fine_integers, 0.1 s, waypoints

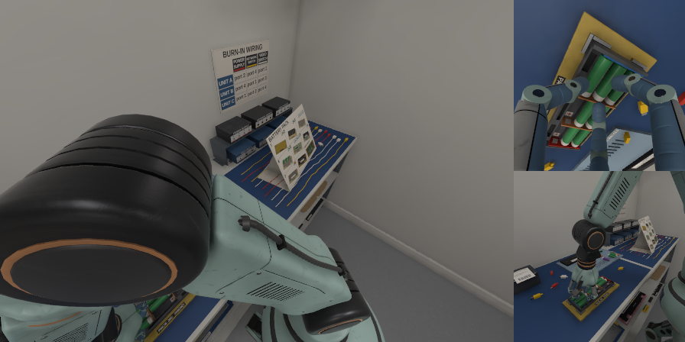R 294 338 58, 18 0 -98, 98 1 18, 31, tips 0 -22 147, 22 12 147, -21 12 147. Base. Camera 26 149 680, 47 -53 -70, -75 -66 0
29410,33772,5771,21147,21404,1927,3108,0,-2193,14697,2159,1162,14716,-2121,1162,14746,0,0,0

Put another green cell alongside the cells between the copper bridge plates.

34662,21333,8879,16209,25539,1025,3033,0,-2209,14713,2005,1143,14680,-1919,1174,14646,-7,-40,-4
